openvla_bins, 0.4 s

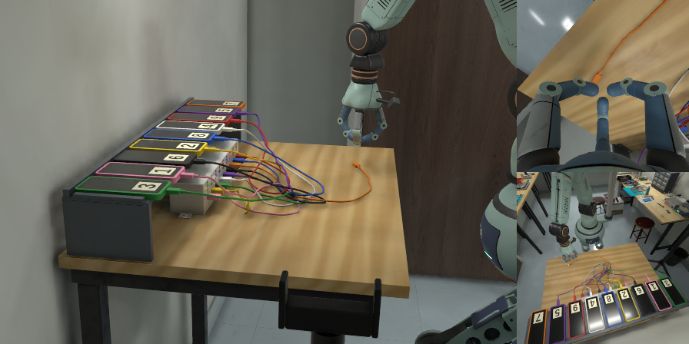R 242 -71 1542, -2 93 36, -98 6 -21, 15, tips 0 -15 133, 13 8 132, -13 8 132. Base. Camera 474, 1 -95 -31

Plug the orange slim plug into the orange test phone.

129 162 132 128 131 128 26 128 128 128 128 128 128 128 128 128 128 128 128
